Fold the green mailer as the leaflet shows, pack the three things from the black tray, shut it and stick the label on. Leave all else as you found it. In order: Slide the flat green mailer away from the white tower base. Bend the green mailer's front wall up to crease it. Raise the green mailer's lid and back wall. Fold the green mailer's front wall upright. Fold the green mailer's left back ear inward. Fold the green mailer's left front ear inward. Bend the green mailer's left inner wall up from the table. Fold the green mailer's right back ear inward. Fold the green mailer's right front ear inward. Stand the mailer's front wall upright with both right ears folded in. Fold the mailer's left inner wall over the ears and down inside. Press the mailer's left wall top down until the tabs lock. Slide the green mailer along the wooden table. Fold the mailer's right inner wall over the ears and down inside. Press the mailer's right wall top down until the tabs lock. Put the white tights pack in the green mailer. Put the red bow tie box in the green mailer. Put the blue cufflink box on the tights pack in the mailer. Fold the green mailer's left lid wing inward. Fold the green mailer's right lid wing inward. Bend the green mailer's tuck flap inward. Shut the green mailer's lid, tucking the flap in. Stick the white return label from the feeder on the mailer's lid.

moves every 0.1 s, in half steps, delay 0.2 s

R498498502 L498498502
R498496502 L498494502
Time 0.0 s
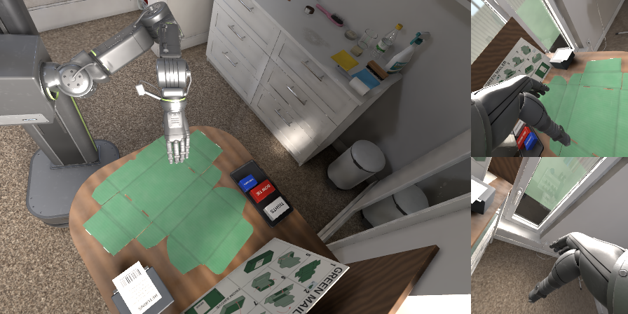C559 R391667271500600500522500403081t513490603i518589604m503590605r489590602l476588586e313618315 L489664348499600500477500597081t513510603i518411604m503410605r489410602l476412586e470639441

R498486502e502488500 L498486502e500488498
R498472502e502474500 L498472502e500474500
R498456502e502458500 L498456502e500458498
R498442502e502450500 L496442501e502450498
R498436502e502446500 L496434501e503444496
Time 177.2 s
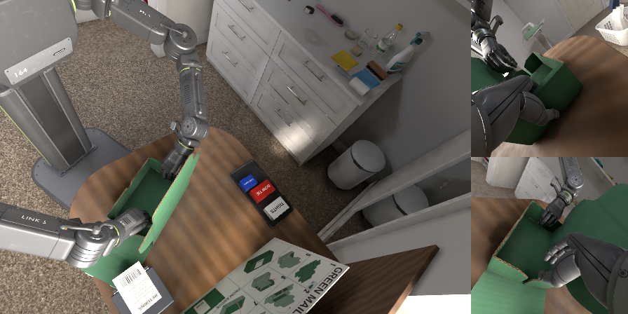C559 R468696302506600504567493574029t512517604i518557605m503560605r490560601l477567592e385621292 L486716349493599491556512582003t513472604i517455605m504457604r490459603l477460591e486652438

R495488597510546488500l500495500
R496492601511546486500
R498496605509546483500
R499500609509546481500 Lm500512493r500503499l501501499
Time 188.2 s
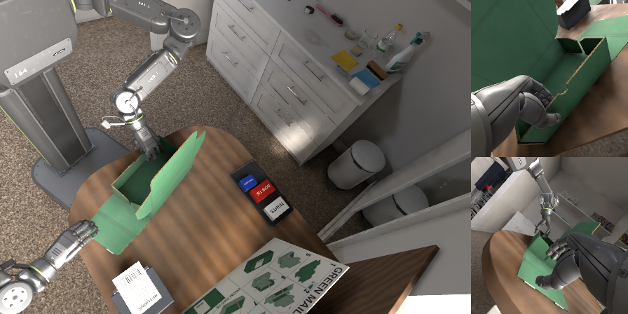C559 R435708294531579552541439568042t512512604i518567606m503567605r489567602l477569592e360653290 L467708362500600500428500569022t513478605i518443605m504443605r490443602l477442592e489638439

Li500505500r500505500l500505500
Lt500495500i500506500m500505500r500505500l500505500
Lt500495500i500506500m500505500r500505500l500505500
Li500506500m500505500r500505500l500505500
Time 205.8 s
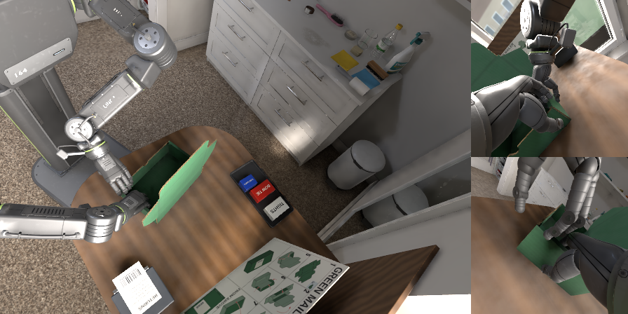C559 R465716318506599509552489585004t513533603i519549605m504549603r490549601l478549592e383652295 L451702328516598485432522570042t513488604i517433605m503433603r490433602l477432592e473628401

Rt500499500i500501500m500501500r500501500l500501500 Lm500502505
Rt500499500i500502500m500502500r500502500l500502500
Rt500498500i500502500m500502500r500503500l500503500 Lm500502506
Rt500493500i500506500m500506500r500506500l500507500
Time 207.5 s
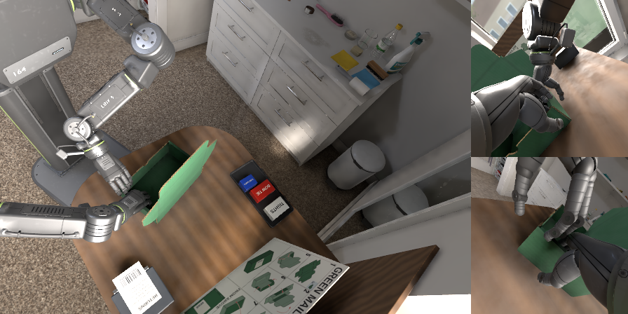C559 R465715319506599510552488584030t512518604i517560605m503561605r490561602l477563592e383652295 L451702328518597482433525569042t513488604i517433605m504433605r490433602l477432592e472629400

hold
hold
R505504497
R505504495 Lm500503504
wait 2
Lm499503504
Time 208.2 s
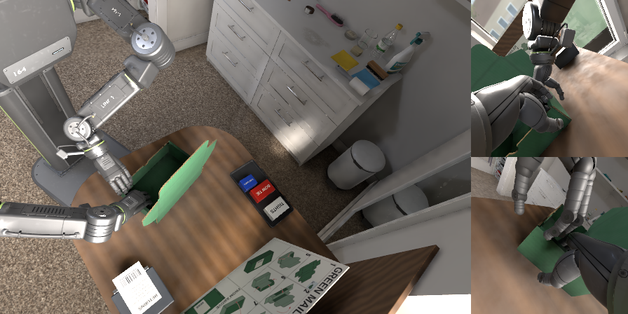C559 R465716319506599510552488584030t512518604i517560605m503561605r490561602l477563592e383652295 L451702328518597482433525569042t513488604i517433605m504433605r490433602l477432592e472629400

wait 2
L504500503t500504500i500496500m500498504r500496500l500496500
L509468508508502510500t500510500i500491500m500491504r500491500l500491499e511466516
L533448522510508510500t500513500i500487500m500486503r500487500l500488498
R500494502 L559438543512518510500m500484500
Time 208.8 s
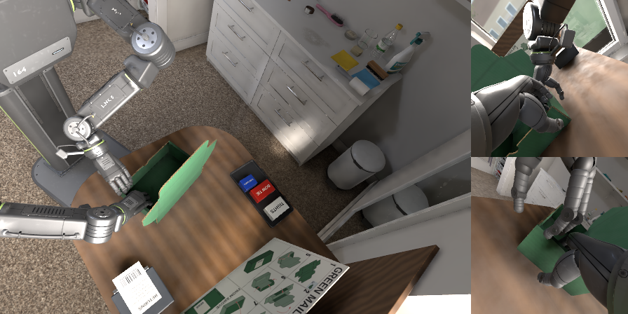C559 R465716318506599510552488584030t512518604i517560605m503561605r490561602l477563592e383653295 L451702329517597484432523570049t513492605i517429605m503431608r490429602l477427591e473627401

R497462506 L582450567514526511500m500493497e568456620
R497432508 L599470582514532511500m500499497e567472636
R499408506 L611486587516536511500t500501500
R498400500500502500500t500502500i500497500m500498500r500498500l500497500 L617496588516538511500m500501499
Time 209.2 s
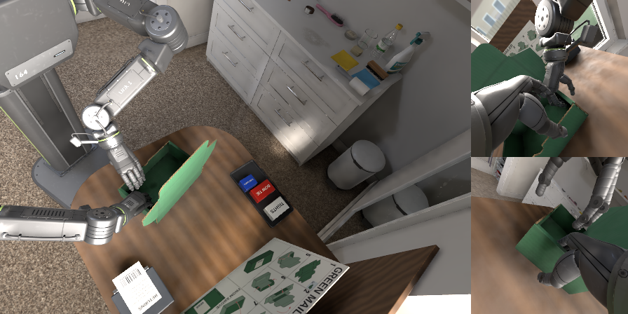C559 R465712318506599510552488584030t512518604i517560605m503561605r490561602l477563592e382650294 L462694337510599490440514579070t513501604i517420605m503418606r490419602l477419589e482619416

R492400488502510498500t501505500m500499500 L617498588519538509500
R483406479503520496500t501515496i500492498m500496499r500498500 L617498588519536509500e517474609
R474422465503532494500t500503500i500498500m500499500 L615494587517534509500e513492602
R469438456503542494500t501510498i500494499m500496500 L612494589513530508500e511514601
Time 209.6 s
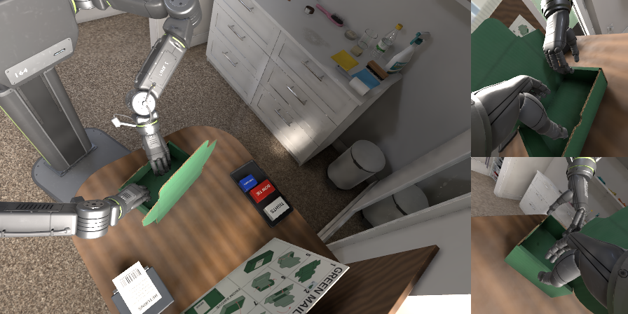C559 R465696317507599510556488582021t513524604i517556605m504559605r490559602l477560592e378643291 L481694350503600499458502591070t512502604i517420605m503419606r490419602l477419589e488614437

R466452451505546495500t500493502i500503501m500500501 L607494594509524506500e506522603
R464458449505548495500 L602494601504514503500e501520598
R464462449505548493500 L594494610498502500500e494516601
R464462449505550493500 L589492615494492499500e488516603
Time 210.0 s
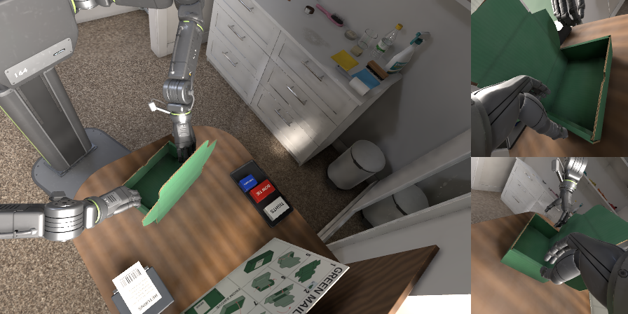C559 R460687309513599509573484566020t513524604i517556605m504557605r490558602l477560592e366638287 L499693365499600505471495595070t512502604i517420605m503419606r490419602l477419589e489616453

R462462449505550493500 L585492618490486496500e481530610
R464462449505550493500 L582492622489482496500
R465460447505548493500 L582492622489480494500
R465462447505548493500 L579492617489480494500
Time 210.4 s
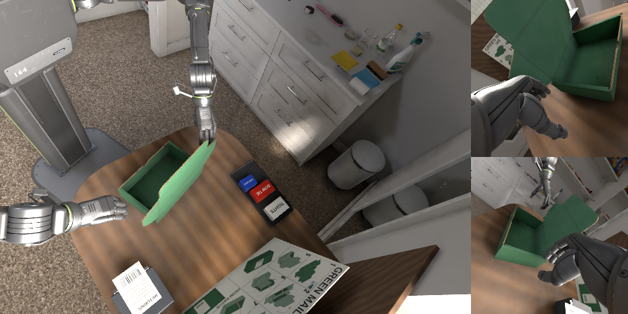C559 R454681301519598508588480543024t513521604i517557605m504557605r490558602l477560592e353634286 L513691383499600500465500594070t512502604i517420605m503419606r490419602l477419589e487620472

R465462447503548492500 L556494585
R466464451503548494500 L530498548496492497500
R476474465503534496500
R485486479
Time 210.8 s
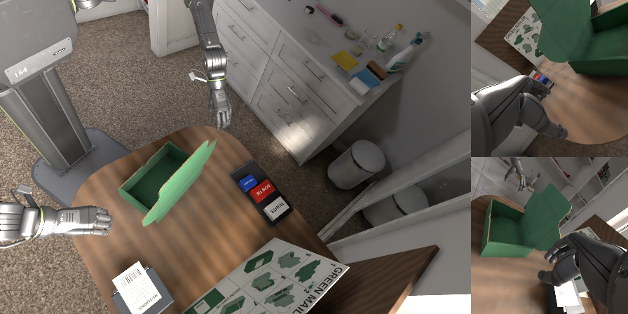C559 R450676293524597505595476521024t513521604i517557605m504557605r490558602l477560592e345632286 L523691397502600495458505591070t512502604i517420605m503419606r490419602l477419589e483623483

R493494493500508498500e496490499
hold
L498498502
R498498502500500500500
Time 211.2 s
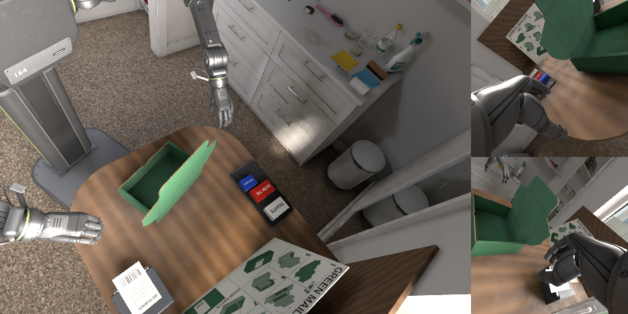C559 R448673289526597502596474509024t513521604i517557605m504557605r490558602l477560592e340629287 L524691398502600495457505590070t512502604i517420605m503419606r490419602l477419589e482623484

hold
hold
hold
hold
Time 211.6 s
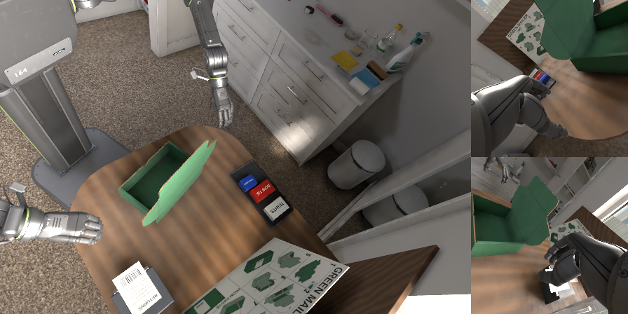C559 R448673290526597503596474509024t513521604i517557605m504557605r490558602l477560592e340629287 L524691398502600495457505590070t512502604i517420605m503419606r490419602l477419589e482623484

hold
R495498503
R493498503
hold
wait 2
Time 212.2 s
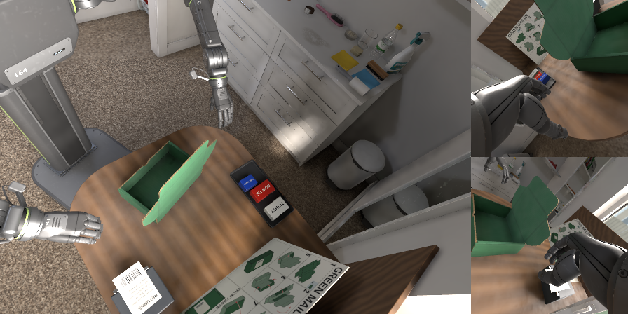C559 R447673290526597503596474509024t513521604i517557605m504557605r490558602l477560592e340629287 L524691398502600495457505590070t512502604i517420605m503419606r490419602l477419589e482623484

hold
B503503495
B510512484
B520523469
B530533455
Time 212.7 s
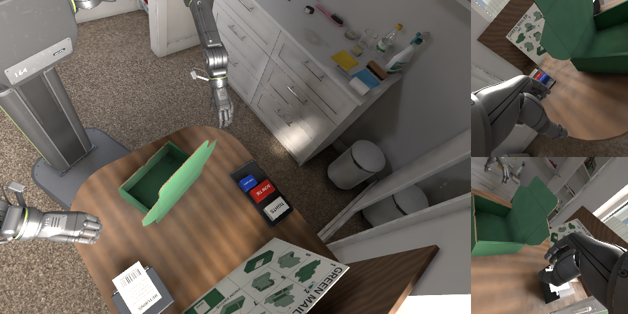C559 R446673289526597502596474508024t513521604i517557605m504557605r490558602l477560592e340629288 L525690397502600495458505591070t512502604i517420605m503419606r490419602l477419589e486623483

B538540445
B541543440
B541543439
B538540444
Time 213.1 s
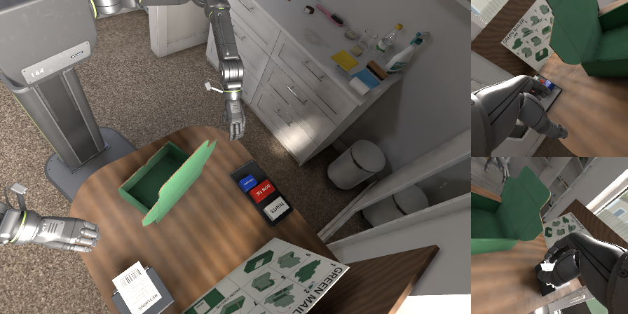C559 R448673284526597499597474495024t513521604i517557605m504557605r490558602l477560592e342629299 L540691380501600495471505595070t512502604i517420605m503419606r490419602l477419589e516624468

B532534453
R493498503 B523525465
B512514480
hold
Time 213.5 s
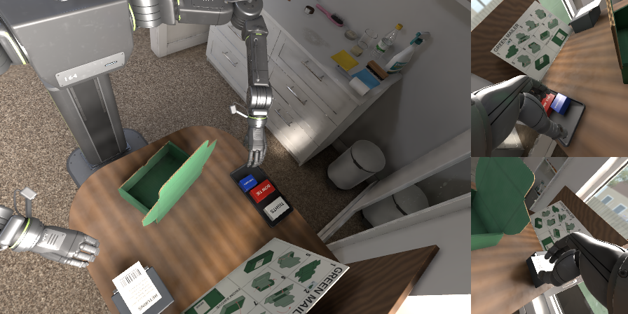C559 R449673278525597495595475480024t513521604i517557605m504557605r490558602l477560592e345629308 L555691358500600495486505599070t512502604i517420605m503419606r490419602l477419589e541623452

hold
hold
hold
hold
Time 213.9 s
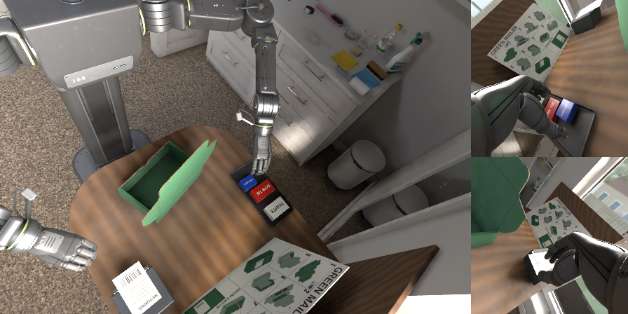C559 R447673277525597494594474478024t513521604i517557605m504557605r490558602l477560592e345629309 L555690355501600495488505599070t512502604i517420605m503419606r490419602l477419589e543623450

hold
hold
hold
hold
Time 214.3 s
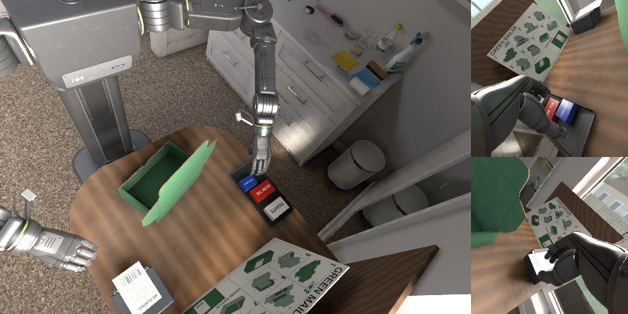C559 R448673277525597494594474478024t513521604i517557605m504557605r490558602l477560592e345629309 L556691355500600495488505599070t512502604i517420605m503419606r490419602l477419589e543623450

hold
hold
L528506470500486500500t500498500i500502500m500502500r500502500
L555514441500470500500t500494501i500504501m500501500l500501501
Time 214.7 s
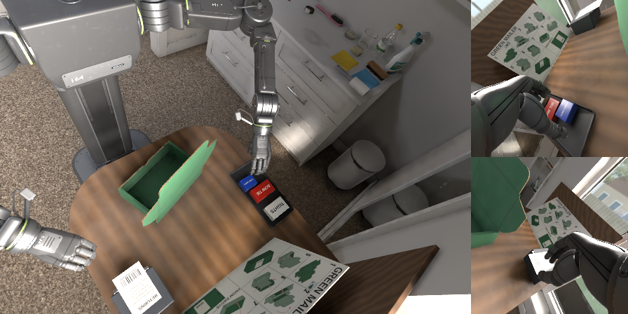C559 R448673277525597494594474478024t513521604i517557605m504557605r490558602l477560592e345629309 L555691355500600495488505599070t512502604i517420605m503419606r490419602l477419589e543623450

L576520414500458500500t500498500i500501500m500502500l500499500
L586524403500454500500l500501501e500510376
L588524402498452498500e493516369
L590524402498450498500t500501500e481524365
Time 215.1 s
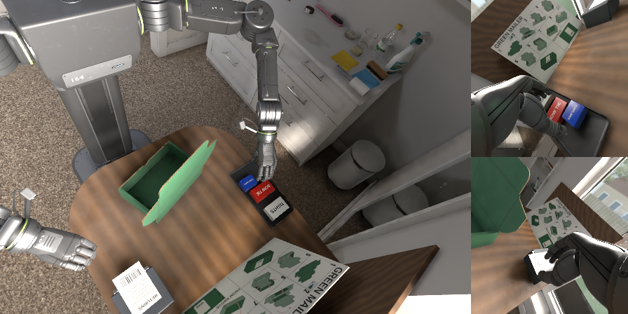C559 R448673277525597494594474478024t513521604i517557605m504557605r490558602l477560592e345629309 L564693346501600495473505596064t513499605i517422605m503421605r490421602l477419589e544624437

L590524402498450498500e469538352
L586522405498452498500e455548350
L561516432498466498500e461546388
Le473526434
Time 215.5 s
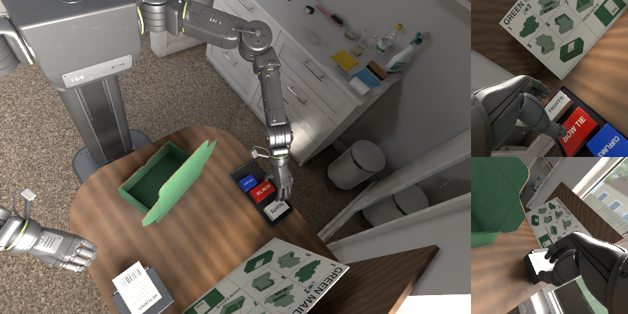C559 R448673277525597494594474478024t513521604i517557605m504557605r490558602l477560592e345629309 L578697330502600496449504586066t512500605i517421605m503422605r490421602l477421590e540629415

L512502488
hold
hold
hold
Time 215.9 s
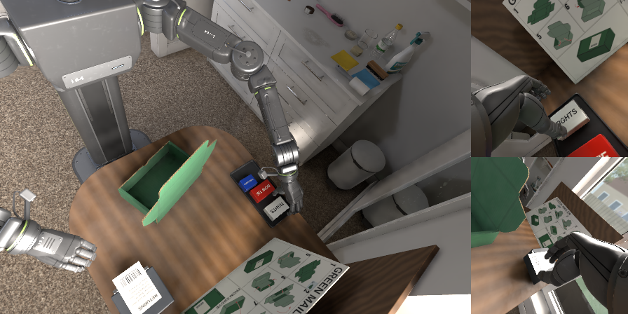C559 R448673277525597494594474478024t513521604i517557605m504557605r490558602l477560592e345629309 L584699323503600496439505579066t512500605i517421605m503422605r490421602l477421590e536632407

hold
L498522502500498500500
L497542504500496500500
L499558504500494500500
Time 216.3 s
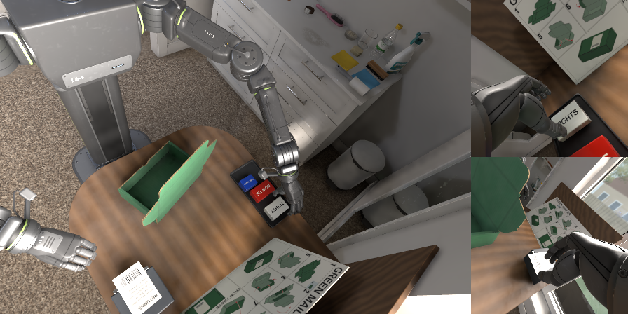C559 R448673277525597494594474478024t513521604i517557605m504557605r490558602l477560592e345629309 L584699323503600496439505579066t512500605i517421605m503422605r490421602l477421590e536632407

L499562504
L498556502500496498500
L497546504
L497540504
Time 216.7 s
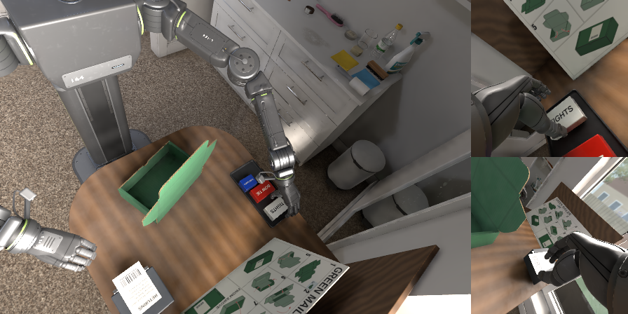C559 R448673277525597494594474478024t513521604i517557605m504557605r490558602l477560592e345629309 L584708323503600496437505578066t512500605i517421605m503422605r490421602l477421590e534639404

L497536504
L497524504500500500500
hold
hold
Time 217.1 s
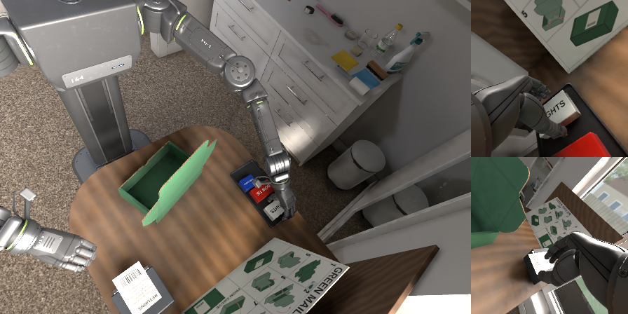C559 R448673277525597494594474478024t513521604i517557605m504557605r490558602l477560592e345629309 L584715323504600496437505577066t512500605i517421605m503422605r490421602l477421590e532643402

L497500504t500498500i500504500m500503500r500503500l500503501
Lt500493500i500509500m500508500r500509500l500509501
Lt500489500i500512500m500512500r500512500l500505501
Lt500489500i500506500m500507500r500505500l500504500
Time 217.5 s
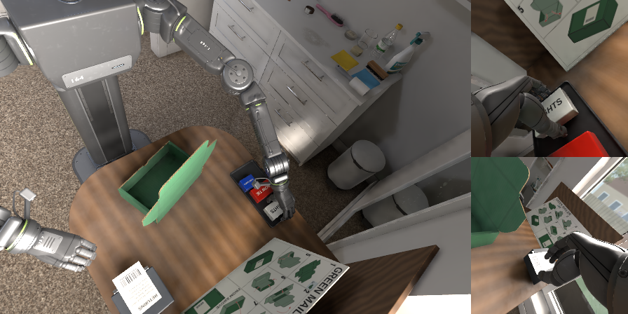C559 R448673277525597494594474478024t513521604i517557605m504557605r490558602l477560592e345629309 L584716323504600496437505577063t512499605i517423605m503423605r490423602l477424591e532644402

Lt500497500i500505500m500505500r500505500l500503500
Li500502500m500500499r500501500l500506500
Lt500494500i500504500m500501499
Lt500487499i500505500m500502499r500501500
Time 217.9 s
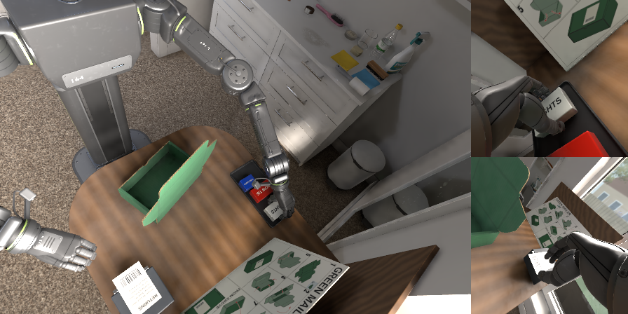C559 R448673277525597494594474478024t513521604i517557605m504557605r490558602l477560592e345629309 L584716323504600496437505577049t513493605i517431605m503431606r490431602l477431592e532644402

hold
Li500507500m500504500l500501500
Lt500488499i500508499m500505500l500502500
hold
Lr500502500
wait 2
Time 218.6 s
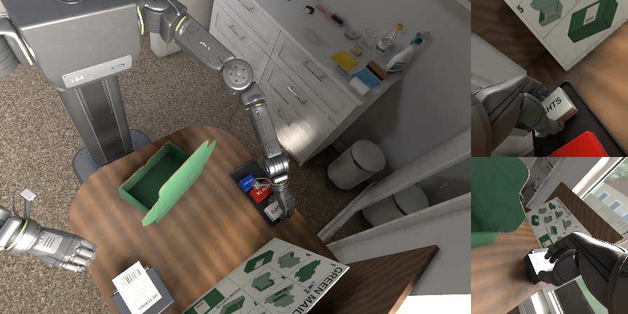C559 R448673277525597494594474478024t513521604i517557605m504557605r490558602l477560592e345629309 L584716323504600496437505577047t513492605i517432605m503432605r490431602l477436592e532644402

hold
L497492504
L497464504
L497430504
L498402502
L497396504e521432520
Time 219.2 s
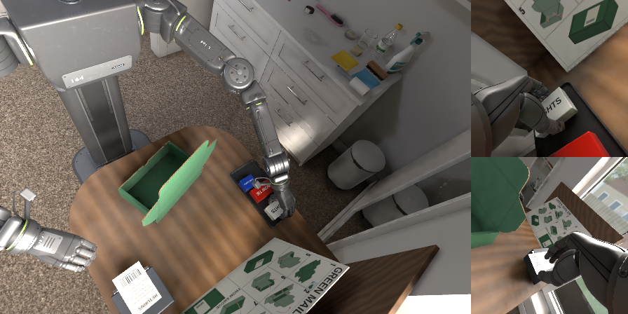C559 R448673277525597494594474478024t513521604i517557605m504557605r490558602l477560592e345629309 L585712323504600496437505577047t513492605i517432605m503432605r490431602l477436592e533641403

L497422504
hold
L497482504
hold
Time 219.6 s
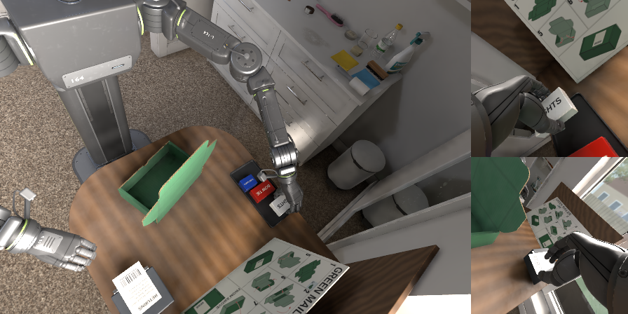C559 R448673277525597494594474478024t513521604i517557605m504557605r490558602l477560592e345629309 L584699323504600496437505577047t513492605i517432605m503432605r490432602l477436592e536632406

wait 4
L497498504
hold
hold
Lt499488499
hold
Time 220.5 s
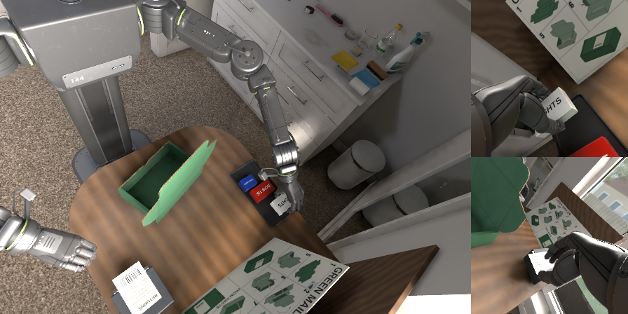C559 R448673277525597494594474478024t513521604i517557605m504557605r490558602l477560592e345629309 L584698323504600496437505577047t513492605i517432605m503432605r490432602l477436592e536631407

hold
L475494538500502500500
L450494576502506502500
L428492609504508503500e540460631
L420490622503508505500e532470642
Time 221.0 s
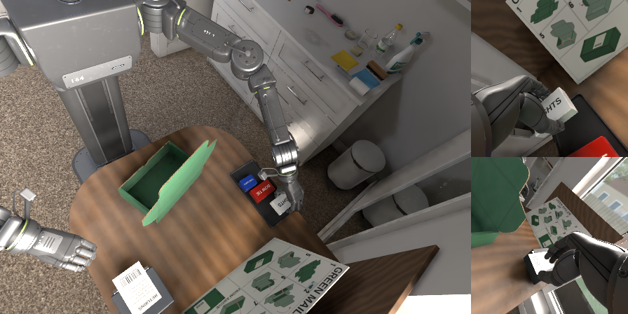C559 R448673277525597494594474478024t513521604i517557605m504557605r490558602l477560592e345629309 L583698325504600497437505578047t512492605i517432605m503432605r490431602l477436592e539628412

L417488624504508503500e522482640
L418490622504508503500e511488636
L418490620503510505500e501492630
L416492619505510505500e493496623
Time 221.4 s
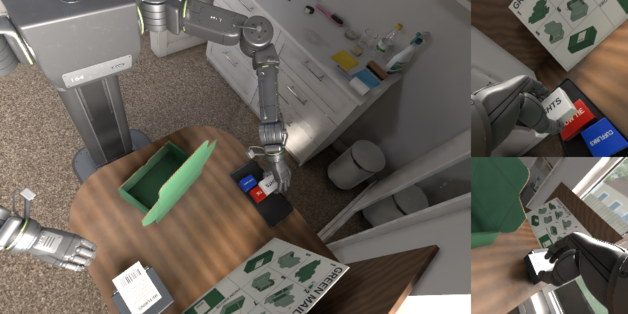C559 R448673277525597494594474478024t513521604i517557605m504557605r490558602l477560592e345629309 L571697344503600498440503580047t512492605i517433605m503432605r490431602l477436592e544624435

L412490619505508505500e485500619
L407492614507508505500e480514614
L398490604509510508500e476522603
L389492590513512508500
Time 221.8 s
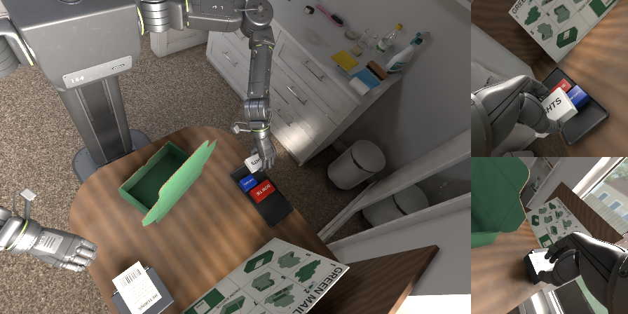C559 R448673277525597494594474478024t513521604i517557605m504557605r490558602l477560592e345630309 L559696363501600500444500583047t512492605i517433605m503432605r490431602l477436592e542624455

L378494572515514509500
L369496552515516509500
L362498533513514508500
L357498515513512508500
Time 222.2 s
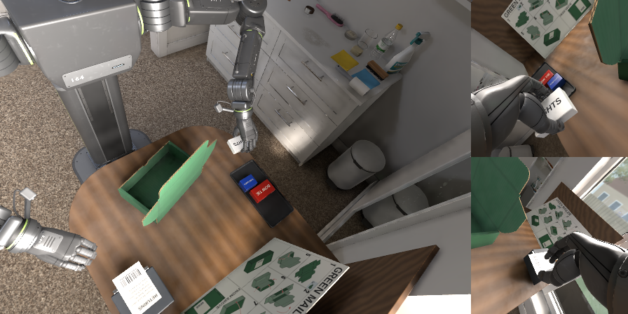C559 R448673277525597494594474478024t513521604i517557605m504557605r490558602l477560592e345629309 L541694377497600506449494586047t512492605i517433605m503432605r490431602l477436592e539627467

L360500489507502505500
L367500462504492503500e532482374
L380500432498480498500e533478327
L394500410493470495500e518484296
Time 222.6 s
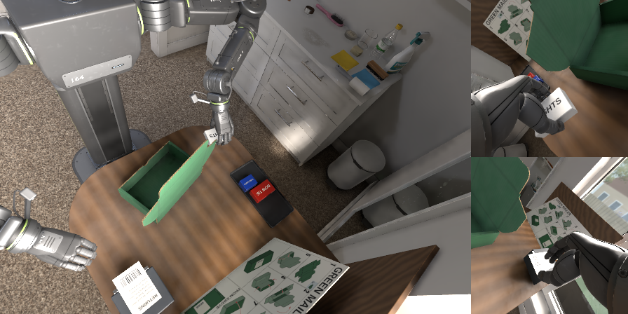C559 R448673277525597494594474478024t513521604i517557605m504557605r490558602l477560592e345629309 L519694379495599512453487588047t512492605i517433605m503432605r490431602l477436592e542626458

L403500396489462492500e493480273
L410502391485460491500e465468270
L416508392485460491500e434450273
L422522401485462491500e411448291
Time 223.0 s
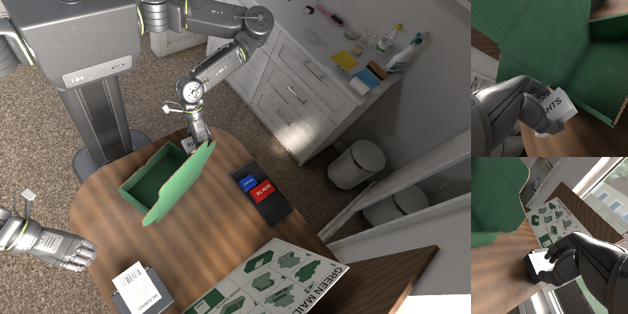C559 R448673277525597494594474478024t513521604i517557605m504557605r490558602l477560592e345629309 L503695365496600508439491579047t512492605i517433605m503432605r490431602l477436592e542623424

L442548427489472494500e409468334
L465574457492482497500e425490381
L485586483e452520427
L496586497e470540454
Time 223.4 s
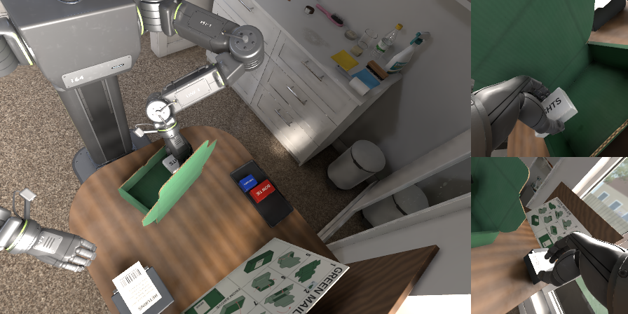C559 R447673277525597494594474478024t513521604i517557605m504557605r490558602l477560592e345629309 L491700350500600501425499566047t512492605i517433605m503432605r490431602l477436592e529617395

L500570502
L502552502
L500530502
hold
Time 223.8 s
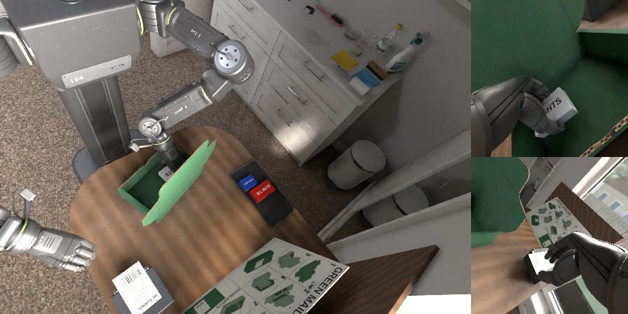C559 R448673277525597494594474478024t513521604i517557605m504557605r490558602l477560592e345629309 L490713348500600500424500564047t512492605i517433605m503432605r490431602l477436592e525623389

hold
hold
hold
hold
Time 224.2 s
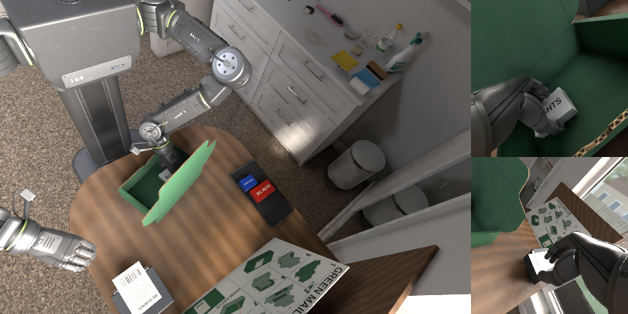C559 R448673277525597494594474478024t513521604i517557605m504557605r490558602l477560592e345629309 L490716348500600500424500565047t512492605i517433605m503432605r490431602l477436592e525624389

hold
L504500503
hold
hold
Lt501487499m500503500
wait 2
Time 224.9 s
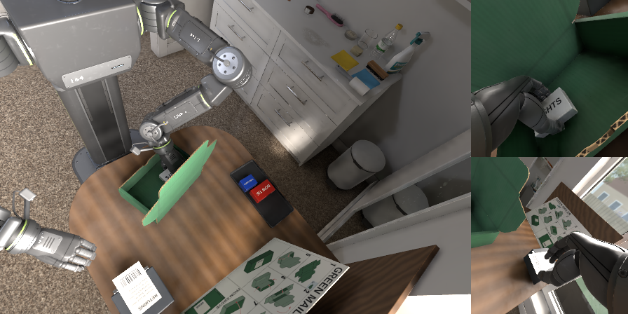C559 R448673277525597494594474478024t513521604i517557605m504557605r490558602l477560592e345629309 L491716348500600500424500565047t512492605i517432605m503432606r490431602l477436592e525624389

Lt500494500i500503500m500502500r500501500
Lt499500500i500501500m500500499r500500501
Lt500501500i500499500m500499500r500499500l500499500
Lt500501500i500498500m500498500r500498500l500498500
Lt500501500i500498500m500497500r500497499l500497500
Lt500502500i500497500m500497500r500497500l500496500
Lt500506500i500492500m500492500r500493500l500491500
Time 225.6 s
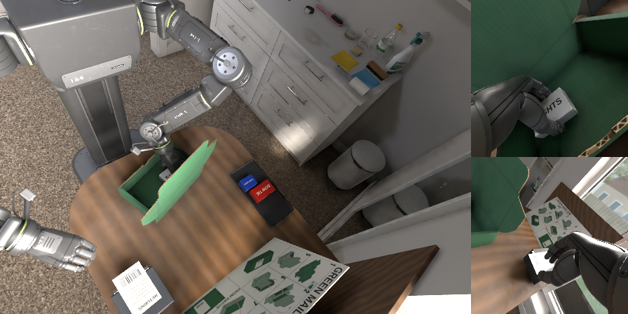C559 R448673277525597494594474478024t513521604i517557605m504557605r490558602l477560592e345629309 L491716348500600500424500565051t512494605i517430605m503430606r490430602l477435592e525624389

Lt500505500l500489499
Lt500503500m500496500r500495500
Ll500495498
hold
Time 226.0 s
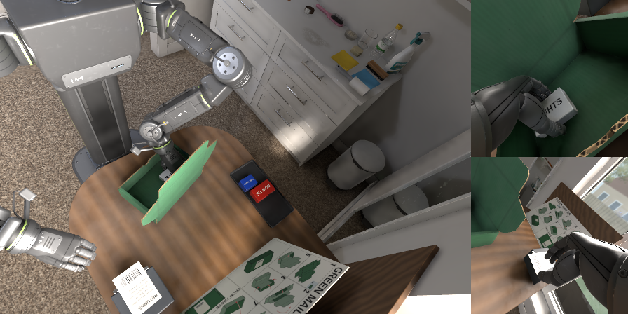C559 R448673277525597494594474478024t513521604i517557605m504557605r490558602l477560592e345629309 L491716348500600500424500565064t512499605i517423605m503423606r490423602l477424591e525624389

hold
L500476502
L500434502e502444511
L506398511500502500500t500502500i500498500m500498500r500498500l499496498e507408528
L516382525502508500500e515392551
